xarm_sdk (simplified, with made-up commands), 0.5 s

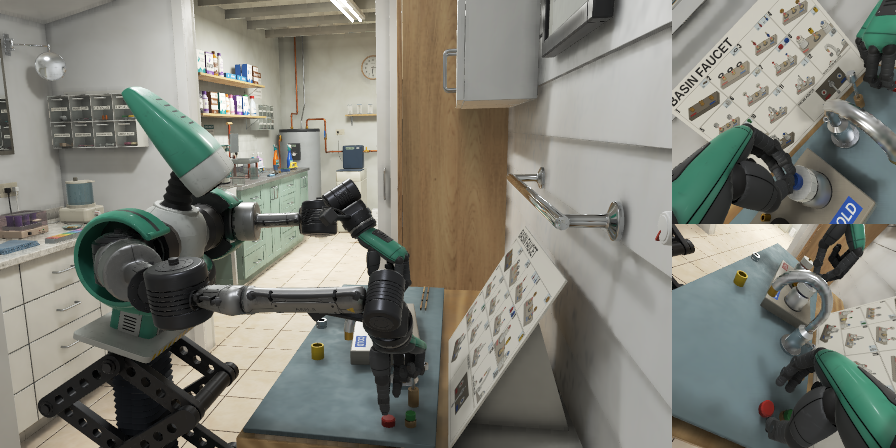R 623 -361 56, -1 2 -100, 8 100 2, 39, tips 15 20 125, 24 74 126, 6 74 125, -10 40 66, -21 39 60. L 594 -103 139, 0 -1 -100, -97 24 0, 0, tips 16 -43 121, 23 -54 124, 6 -53 123, -10 -40 65, -21 -39 59. Base. Camera 713 -1161 470, -20 96 -17, 98 20 -2
right.set_servo_cartesian([622.9, -361.0, 55.9, 178.7, -0.6, 175.6])
right.set_gripper_position(344)
right.move_thumb(15.1, 19.9, 124.5)
right.move_index(23.9, 73.8, 125.7)
right.move_middle(6.4, 73.7, 124.9)
right.move_ring(-9.9, 40.5, 66.4)
right.move_little(-21.4, 39.2, 59.7)
left.set_servo_cartesian([594.2, -102.6, 138.6, 180.0, -0.3, -104.1])
left.set_gripper_position(0)
left.move_thumb(16.0, -43.5, 121.3)
left.move_index(22.7, -54.1, 123.8)
left.move_middle(5.9, -52.7, 123.0)
left.move_ring(-9.9, -40.3, 64.9)
left.move_little(-21.2, -39.3, 58.8)
base.move(0.0, 0.0, 0.0)

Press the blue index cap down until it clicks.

right.set_gripper_position(348)
right.move_thumb(15.2, 19.7, 124.6)
right.move_index(23.8, 73.8, 125.8)
right.move_middle(5.7, 74.5, 125.3)
right.move_ring(-9.9, 40.6, 66.4)
right.move_little(-20.8, 38.5, 60.0)
left.set_servo_cartesian([595.4, -102.2, 117.8, 179.9, -0.1, -104.1])
left.move_thumb(17.0, -54.3, 117.3)
left.move_index(22.0, -48.8, 121.5)
left.move_middle(5.9, -48.3, 121.0)
left.move_ring(-9.8, -40.1, 59.9)
left.move_little(-20.3, -39.3, 55.5)
